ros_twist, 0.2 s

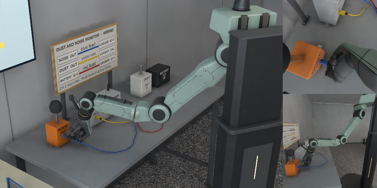R 487 612 40, 0 71 -70, 43 -63 -64, 0, tips 23 43 129, 25 63 131, 8 54 75, -14 52 67. Base. Camera -1299 891 1120, 85 -31 -42, -35 -94 0

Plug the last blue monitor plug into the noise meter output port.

twist: {linear: {x: 0.003, y: 0.003, z: 0.001}, angular: {x: 0.00, y: 0.00, z: 0.00}}
gripper: {position: 0.000}
thumb: {thumb_x: -0.006, thumb_y: -0.069, thumb_z: 0.035}
index: {index_x: -0.018, index_y: 0.087, index_z: 0.042}
middle: {middle_x: 0.000, middle_y: -0.003, middle_z: 0.023}
ring: {ring_x: 0.000, ring_y: -0.008, ring_z: 0.022}
cmd_vel: {linear: {x: -0.002, y: 0.000}, angular: {z: 0.00}}
